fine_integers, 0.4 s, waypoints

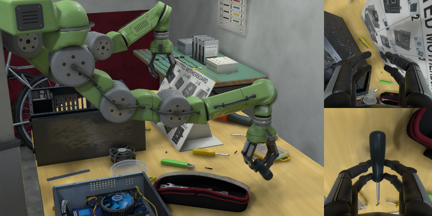R 647 -367 62, 0 0 -100, -92 38 0, 20, tips 18 -18 146, 18 19 145, -18 19 145, -18 -19 146. L 657 213 247, 0 0 -100, 76 -65 0, 30, tips 18 23 147, 18 -23 146, -18 -23 147, -18 23 147. Base. Camera -385 -1315 759, 53 78 -34, 82 -57 -2
64654,-36683,6175,17413,-26102,48,2021,1847,-1770,14553,1842,1850,14546,-1842,1933,14546,-1842,-1864,14560,65692,21255,24650,28491,13146,58,3023,1836,2317,14656,1842,-2305,14648,-1842,-2326,14665,-1842,2303,14672,0,0,0

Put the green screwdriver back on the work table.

64591,-36707,5614,17412,-26107,58,548,1871,741,13323,1842,-1745,12547,-1742,-1581,12742,-1742,1621,12670,65693,21216,24140,28484,13145,54,3061,1874,2387,14648,1842,-2401,14710,-1842,-2362,14677,-1842,2363,14734,-4,1,-1
